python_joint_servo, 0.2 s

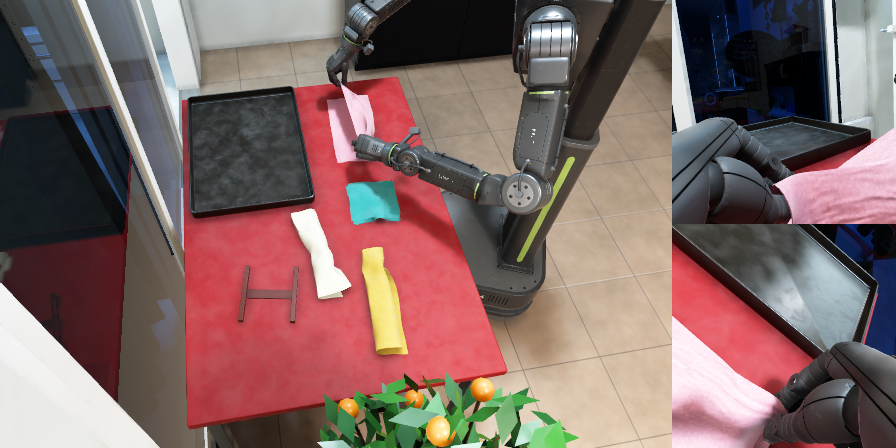R joints 64 22 -84 77 56 -57 37, 562 -20 82, -22 1 -97, 89 41 -20, 0, tips 12 35 106, 20 43 106, 5 44 107, -8 36 47, -18 35 42. L joints -13 41 -20 107 11 -6 62, 463 191 68, 42 -61 -68, -90 -16 -41, 0, tips 12 -35 105, 21 -41 105, 3 -39 106, -8 -36 47, -18 -35 43. Torso joints 760. Base. Camera 293 1263 1161, 13 -58 -81, -97 -23 1
right.servo_j([1.111, 0.378, -1.465, 1.345, 0.985, -0.987, 0.654])
right.gripper.move(0.000)
right.move_thumb(0.012, 0.035, 0.106)
right.move_index(0.020, 0.043, 0.106)
right.move_middle(0.005, 0.044, 0.107)
right.move_ring(-0.008, 0.036, 0.047)
right.move_little(-0.018, 0.035, 0.042)
left.servo_j([-0.222, 0.712, -0.348, 1.868, 0.194, -0.112, 1.073])
left.gripper.move(0.000)
left.move_thumb(0.012, -0.035, 0.105)
left.move_index(0.021, -0.041, 0.105)
left.move_middle(0.003, -0.039, 0.106)
left.move_ring(-0.008, -0.036, 0.047)
left.move_little(-0.018, -0.035, 0.043)
torso.move(0.760)
base.move(0.000, 0.000, 0.000)

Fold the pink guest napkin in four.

right.servo_j([1.097, 0.243, -1.464, 1.078, 1.081, -0.978, 0.503])
right.move_thumb(0.014, 0.051, 0.100)
right.move_index(0.018, 0.037, 0.103)
right.move_middle(0.005, 0.036, 0.103)
right.move_ring(-0.009, 0.036, 0.047)
left.servo_j([-0.162, 0.713, -0.396, 1.763, 0.208, -0.053, 1.072])
left.move_thumb(0.013, -0.048, 0.100)
left.move_index(0.018, -0.036, 0.104)
left.move_middle(0.004, -0.033, 0.103)
left.move_little(-0.018, -0.034, 0.043)
